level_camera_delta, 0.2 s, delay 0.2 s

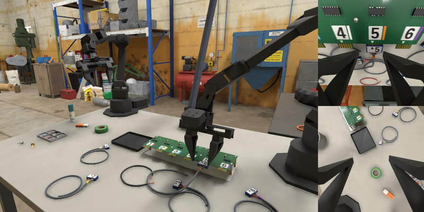R -243 125 821, 31 86 -39, -83 5 -55, 66. L 110 300 499, -17 96 -24, 80 -1 -59, 44. Camera 357, -1 27 96, 100 3 0

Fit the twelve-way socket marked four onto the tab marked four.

R500500500500500500500 L448464536493521509499
